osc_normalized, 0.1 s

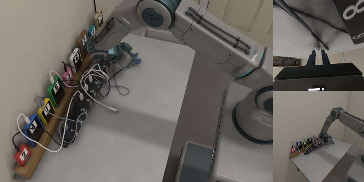R 530 -216 27, -44 -56 -70, 78 -62 0, 20. Base. Camera 281 528 891, 18 -55 -81, -95 -31 -1

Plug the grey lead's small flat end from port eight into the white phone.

[0.000, 0.000, -0.005, 0.000, 0.000, 0.000, 0.64, 0.000, 0.000, 0.000]
